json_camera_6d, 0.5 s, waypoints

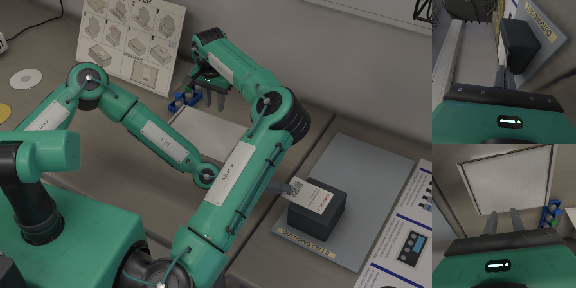R -4 -111 1520, 6 69 72, -86 -33 38, 31. L 180 117 1386, 98 19 5, -15 59 79, 2. Base. Camera 1177, -5 -69 -72
{"right": {"position": [-0.004, -0.111, 1.520], "rotation": [-0.501, 0.644, -0.578, -0.864, -0.328, 0.382], "gripper": 0.031}, "left": {"position": [0.180, 0.117, 1.386], "rotation": [-0.126, 0.785, -0.607, -0.154, 0.589, 0.793], "gripper": 0.002}, "base": [0.000, 0.000, 0.000]}

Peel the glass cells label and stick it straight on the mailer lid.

{"right": {"position": [-0.002, -0.111, 1.521], "rotation": [-0.501, 0.643, -0.579, -0.864, -0.329, 0.382], "gripper": 0.031}, "left": {"position": [0.174, 0.088, 1.359], "rotation": [-0.127, 0.773, -0.622, -0.130, 0.608, 0.783], "gripper": 0.000}, "base": [0.000, 0.000, 0.000]}
